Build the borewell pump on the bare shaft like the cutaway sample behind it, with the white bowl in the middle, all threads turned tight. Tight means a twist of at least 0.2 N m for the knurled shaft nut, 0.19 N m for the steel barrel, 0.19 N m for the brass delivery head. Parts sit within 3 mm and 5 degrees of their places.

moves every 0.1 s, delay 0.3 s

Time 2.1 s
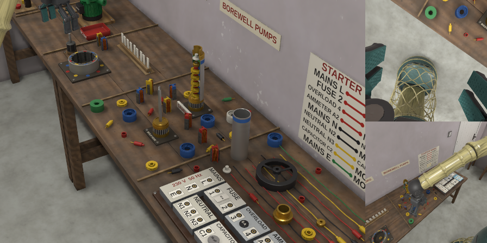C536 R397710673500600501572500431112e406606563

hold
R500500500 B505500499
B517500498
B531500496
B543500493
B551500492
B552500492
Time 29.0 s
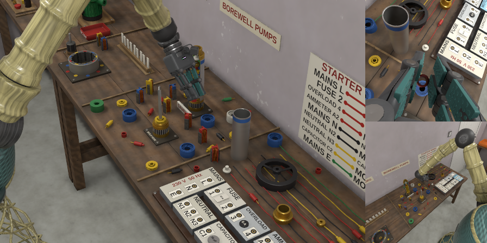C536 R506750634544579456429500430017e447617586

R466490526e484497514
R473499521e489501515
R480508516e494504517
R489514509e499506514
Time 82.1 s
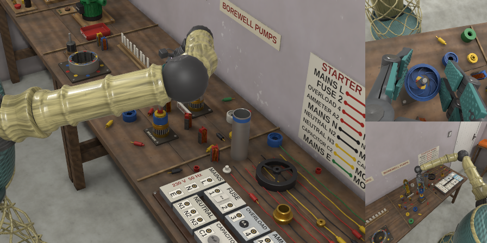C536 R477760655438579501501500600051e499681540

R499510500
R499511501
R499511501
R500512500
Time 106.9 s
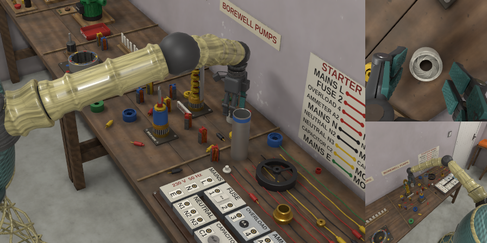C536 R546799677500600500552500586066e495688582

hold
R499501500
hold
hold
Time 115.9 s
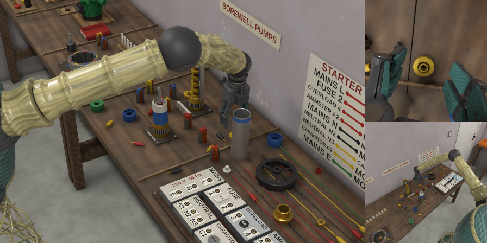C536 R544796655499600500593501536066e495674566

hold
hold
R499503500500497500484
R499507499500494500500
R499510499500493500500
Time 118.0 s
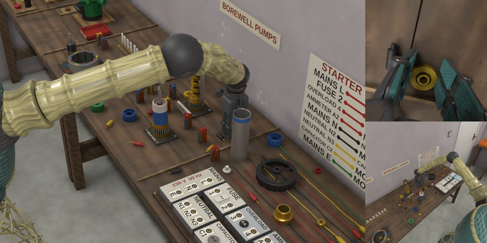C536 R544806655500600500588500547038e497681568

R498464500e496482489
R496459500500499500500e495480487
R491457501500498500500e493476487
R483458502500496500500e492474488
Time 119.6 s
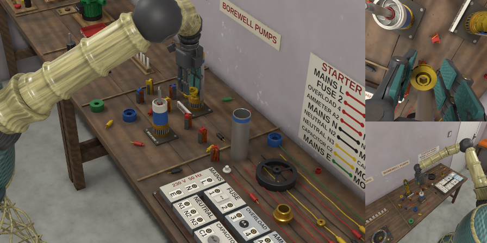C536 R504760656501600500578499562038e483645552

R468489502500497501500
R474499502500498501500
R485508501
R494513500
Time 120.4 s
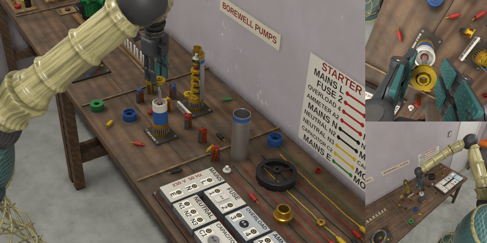C536 R476750657500600500572500570038e476636552

R499504501500499500500
R499510500
R499513500
R499513500
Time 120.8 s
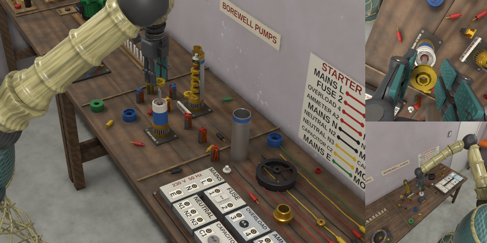C536 R476751657500600500572500570038e476636552

R499513500
R500514500e505507505
R500517500e506509506
R499521500
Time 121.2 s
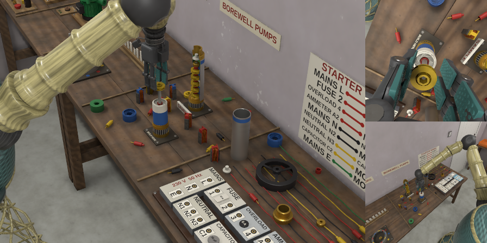C536 R476756657500600500571500570038e477637555

R499525500
R499526500
R499523500
R499520500
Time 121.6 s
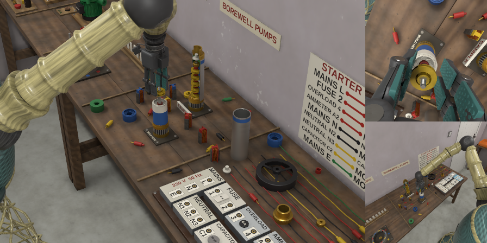C536 R476761657501600500571500570038e478639557

R499518500
R499516499
R499513499
R500512499
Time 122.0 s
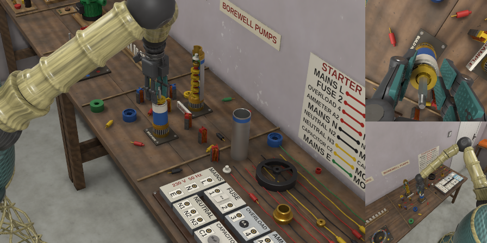C536 R476769658501600500571500570038e480642561

R500507500e505507497
R500502500
R500501500
hold
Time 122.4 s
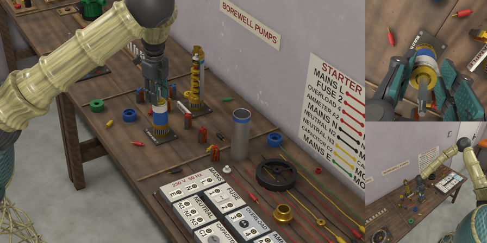C536 R476771658502600500571499570038e480642562

R499501500
hold
R499501500500500501516
hold
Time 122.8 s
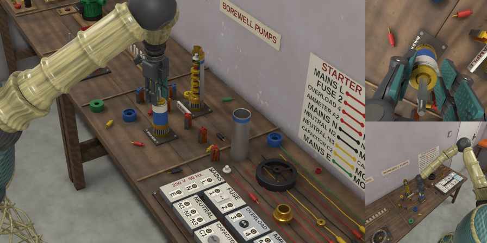C536 R476771658500600500571500570038e480643561

R500500500
hold
R500497500
R500487500
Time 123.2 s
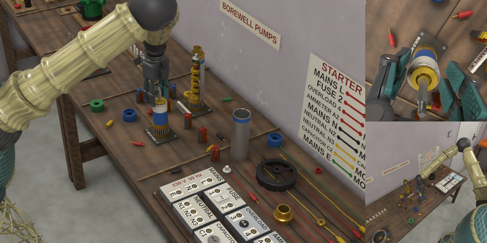C536 R476771658500600500571500570054e480643561

R500476500
R499465500e493488485
R499461500500501499500e493488484
R503464501500505500500
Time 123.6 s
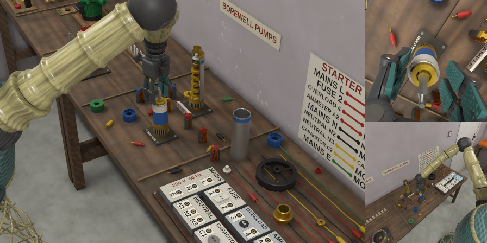C536 R476768657500600500571500570054e480642560

R508473502500509500500
R515483505500512500500
R522491507499513500500
R528495509499515500500
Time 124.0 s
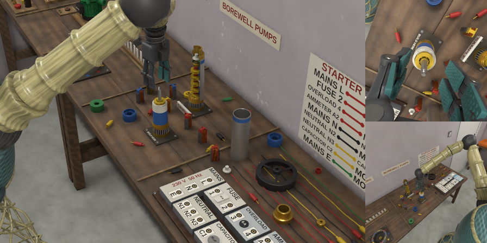C536 R477752657500600500575500566054e477637553

R532497510500518500500
R533499510500518500500e502505510
R532501509500518499500e503506511
R531504509500519499500
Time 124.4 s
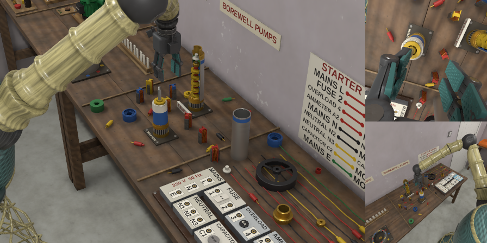C536 R485748660500600500585500552054e475635555

R529506510500519499500
R527508510500518499500
R527511509500518500500
R526513508500518500500
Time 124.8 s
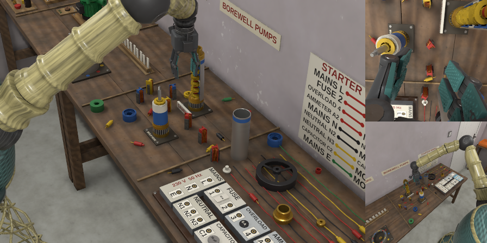C536 R501749664499600500598501522054e476637560

R524515508500518499500
R524515509500518499500e504511516
R523515510501518499500e505513516
R524516509501518499500e504513517
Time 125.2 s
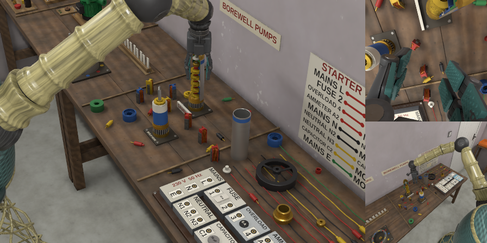C536 R513754668499600499600501494054e478641568

R524517508500518499500e504514519
R524517509500519500500
R524517510500519499500
R525517510500518499500
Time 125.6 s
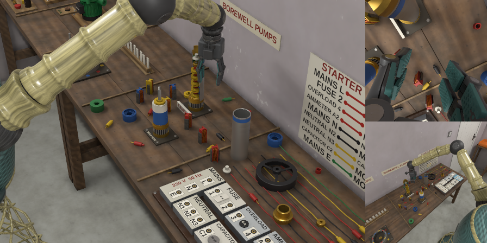C536 R524761672500600500595500467054e479646575

R526517511500518499500
R527518511500518500500
R527519511500518500500
R529521511500518499500
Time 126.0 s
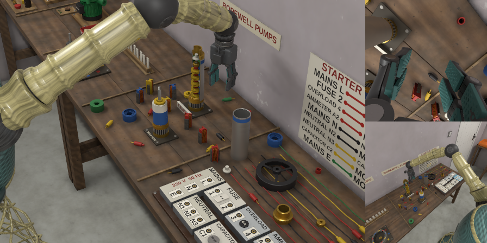C536 R534768676500600500584500445054e481654584

R529523511500518499500
R526527511500516499500e506536520
R522533509501514499500
R515536506501508499500
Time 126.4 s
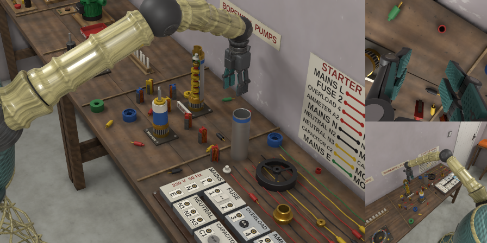C536 R546776680499600499565500424054e483665595

R508535503
R502527501
R499518500
R499508500
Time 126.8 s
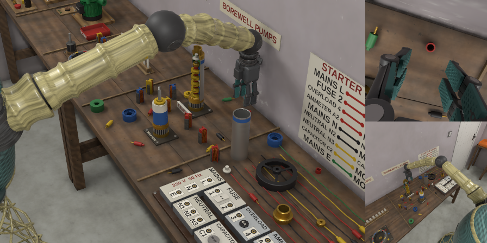C536 R557792684499600500549500413054e485681602

hold
hold
hold
hold
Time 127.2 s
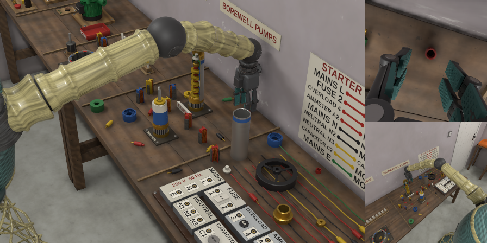C536 R557799684500600500549500413054e486687604

R501508499500500500478
R502516499
R501519499
R500514500
R499507500
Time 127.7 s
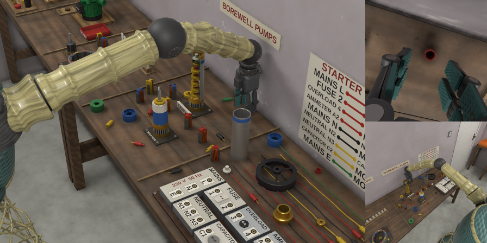C536 R557801684500600500549500413044e486687605

hold
hold
R500500500
hold
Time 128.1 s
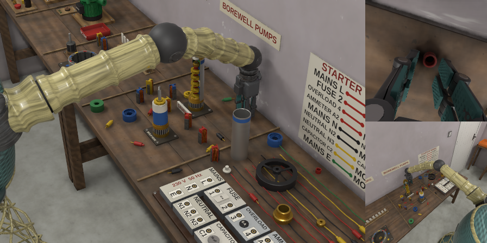C536 R557806684500600500549500413032e487692606

R500500500
hold
hold
R500499500500500500468
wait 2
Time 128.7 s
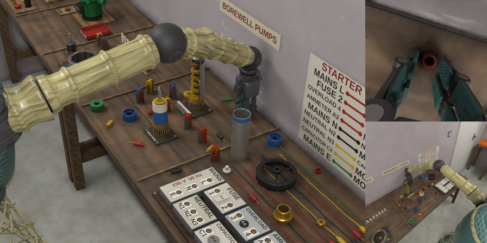C536 R558806684500600500549500413032e487692606

hold
R500494500
R500483500
R499470500e499481493
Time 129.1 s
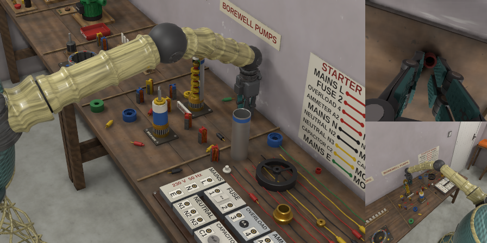C536 R558806684500600500549500413018e487692606

R499461499500498500500e499477491
R495459498500496500500e497471488
R488460496499494500500e496467487
R479464491499492500500
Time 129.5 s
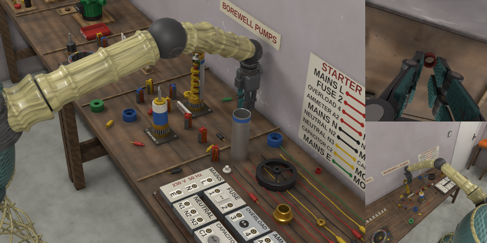C536 R558797684500600500549500413018e486687604

R469469487500490501500
R462474484500489501500
R458477482500489501500
R457479482499489501500
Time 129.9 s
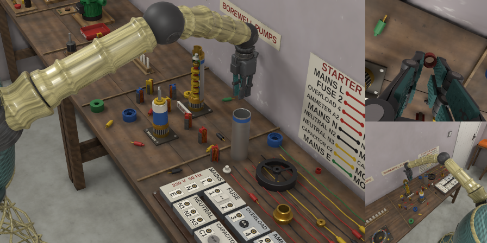C536 R551781681501600500558500419018e485672598

R457479482499488500500e490466474
R457479482499487500500
R457479482500487501500
R458479482500488501500
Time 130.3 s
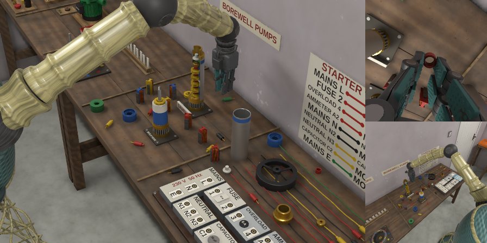C536 R533771674501600500571500430018e480654587

R458479482499488501500
R458480483499488501500e488477475
R457480483499488501500e489479474
R458479482499488501500
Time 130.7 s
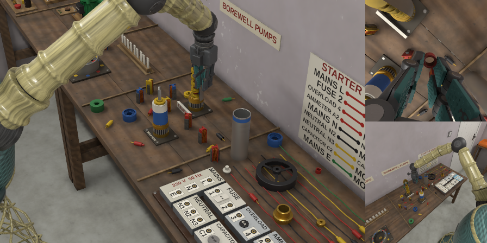C536 R514762666501600501583500444018e475639575

R458479482500489501500
R459480484500490501500
R463482486499491501500e488485480
R469490488499493501500e491490485
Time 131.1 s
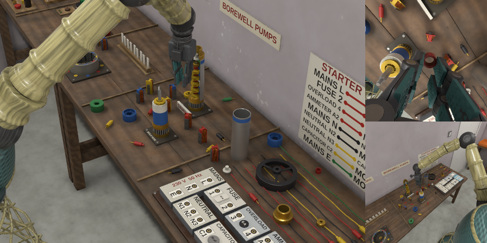C536 R496753658501600500592500460018e469629565

R475501490499496501500e495494492
R482508493500498501500
R491512497500499500500
R498511500
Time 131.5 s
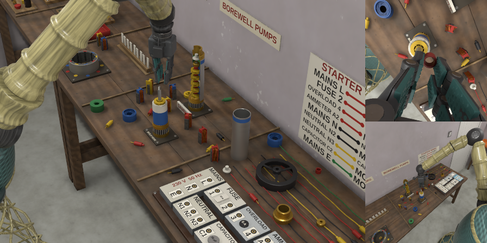C536 R481747652500600500596500471018e463622556

R500506501
hold
hold
hold
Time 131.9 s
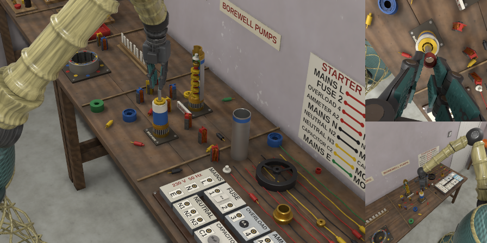C536 R478752651500600500596500473018e462621557

R499500500
R499503500
R498507500
R498510500
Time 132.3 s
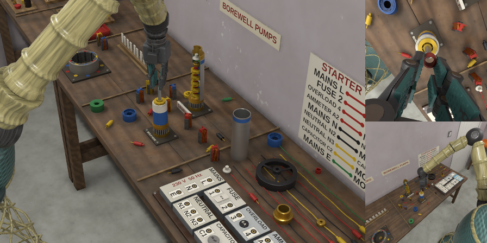C536 R477752651500600500596500473018e462621557

R499512500
R499515500
R499519500
R500520501e507509509
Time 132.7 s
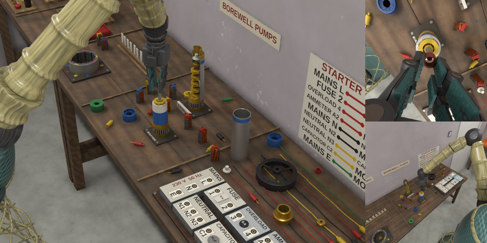C536 R477755651500600500596500473018e463622559

R499520500
R499517500
R499513499
R499508500
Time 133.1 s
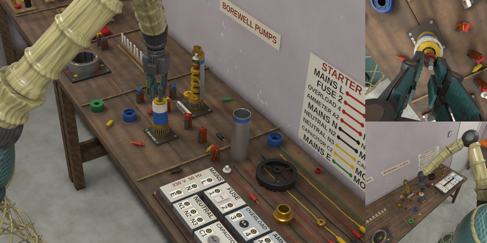C536 R477763651501600500596499472018e464624563

hold
hold
R499501500500500501540
R499501500500500500540
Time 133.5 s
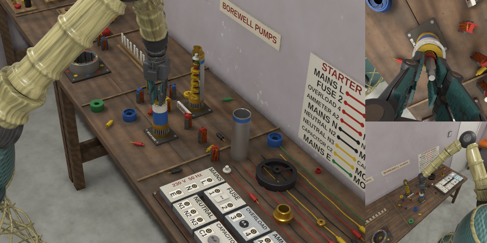C536 R477768651500600500596500472018e466627566

R500501500500500500540
R500499500500500500525
hold
hold
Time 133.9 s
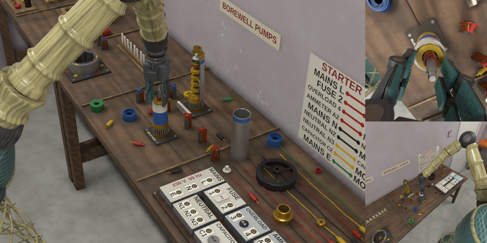C536 R477768651500600500596500472054e466627566

R500498500
R500489500
R499477500
R499468500500499500500
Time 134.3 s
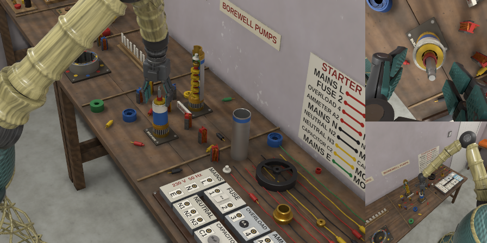C536 R477768651500600500596500472066e466627566

R499464501499498500500e494491481
R495468506499495500500
R489475512500492500500
R482486519500489500500
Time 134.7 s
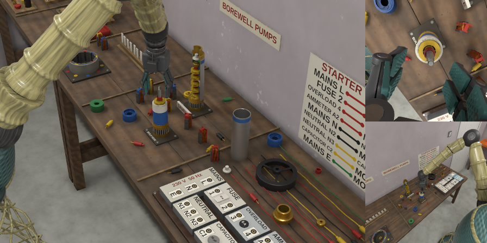C536 R477758651500600500596500473066e464624561

R477495524500488500500
R477506524500487500500e503506522
R479516521500486500500
R481525519500485501500
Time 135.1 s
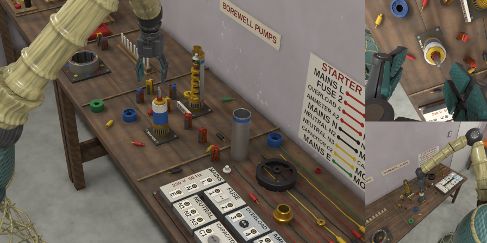C536 R473749655500600500599500484066e462621559

R482531519500484501500
R482533519501483500500
R481534518501483500500e508520530
R480535518500483500500e508522532
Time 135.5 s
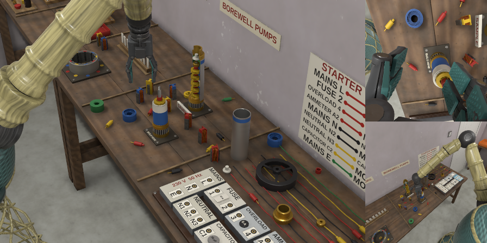C536 R462756666500600500600500508066e463625570

R481536520500483500500
R482539518501484500500
R484540515501487501500
R489538510501492501500e503523527
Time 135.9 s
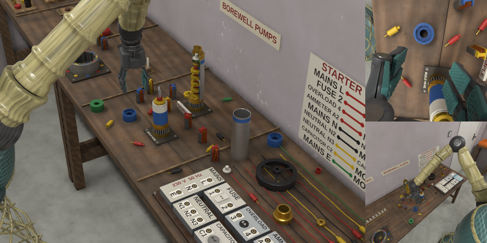C536 R454772675500600499594500534066e466633585

R495533506e502518521
R497525502e500513516
R499516500e500508510
R499508499e500504504
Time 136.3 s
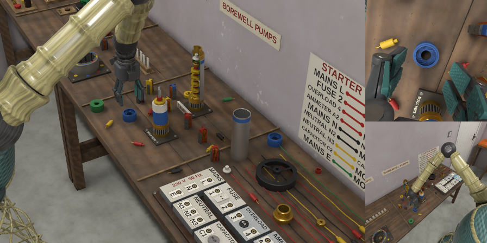C536 R449787680500600500587500549066e468644599

Re500501501
hold
hold
hold
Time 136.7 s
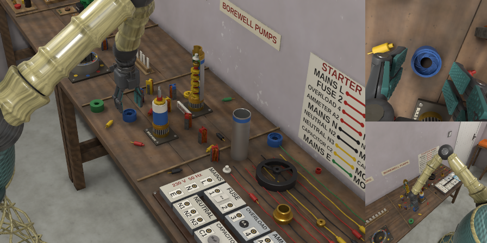C536 R448795681500600500587500549066e468648604

hold
R500507500
R500514500
R500517500
R500516500
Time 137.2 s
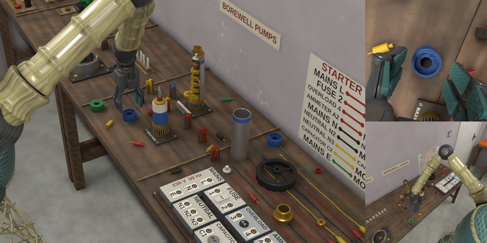C536 R448795681500600500587500549066e468648604

R500513499e501508507
R500509500e501507505
R500505501e500504503
Re500501501
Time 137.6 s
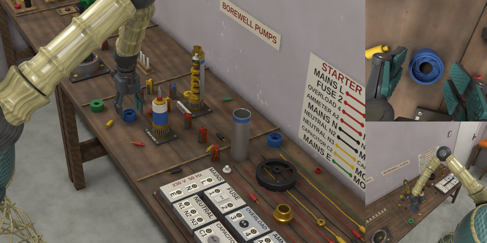C536 R448802681500600500587500549066e468651608

hold
hold
R500500500500500500460
R500500500500500500460
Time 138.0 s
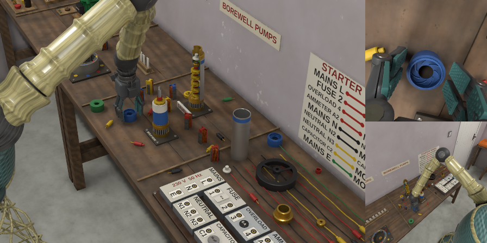C536 R448804681500600500587500549066e468653609

R499500500500500500460
R499500500500500500490
R500498500500500500490
R500489500500500500490
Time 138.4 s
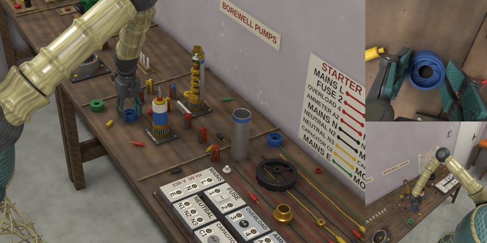C536 R449804681500600500587500549050e468653609

R500478500
R500467500500499499500e500483481
R501460499499496500500
R503459498499492500500
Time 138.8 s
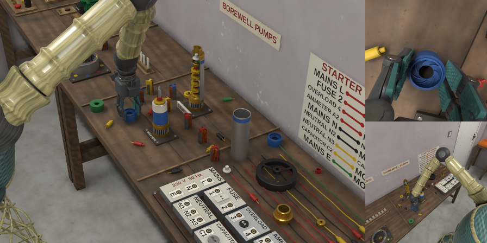C536 R448804681500600500587500549050e468652608

R506459495500489500500
R509459492500486500500
R514459488500484500500e513492459
R518461485500483500500
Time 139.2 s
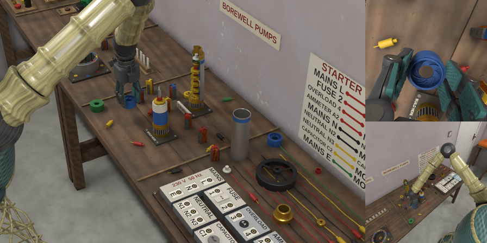C536 R449787680500600500584500554050e468644598

R521465483499483500500
R523467482499483500500
R524469480500483500500e513502457
R526471478500483500500e513505456
